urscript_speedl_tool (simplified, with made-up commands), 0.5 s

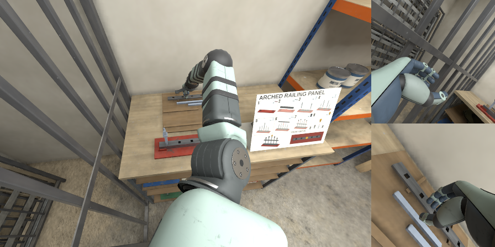R 1 610 714, 0 100 2, -23 -2 97, 21, tips 13 23 105, 18 56 105, 3 56 105, -11 57 102. L -116 569 -315, 6 -2 100, 99 15 -6, 29, tips 12 -19 104, 18 -60 106, 3 -60 105, -11 -60 102. Base. Head -64 52. Camera 687, 0 78 62, 100 0 0

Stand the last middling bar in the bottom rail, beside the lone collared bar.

right: speedl(in_tool([0.002, -0.003, 0.079, 0.00, 0.00, 0.00]), a=5)
right: rq_move(190)
right: set_thumb([0.000, 0.000, 0.000])
right: set_index([0.000, 0.000, 0.000])
right: set_middle([0.000, 0.000, 0.000])
right: set_ring([0.000, 0.000, 0.000])
left: speedl(in_tool([0.000, 0.000, 0.000, 0.00, 0.00, 0.00]), a=5)
left: rq_move(165)
left: set_thumb([0.000, 0.000, 0.000])
left: set_index([0.000, 0.000, 0.000])
left: set_middle([0.000, 0.000, 0.000])
left: set_ring([0.000, 0.000, 0.000])
set_base([0.000, 0.000, 0.000])
set_head([0.00, 0.00])
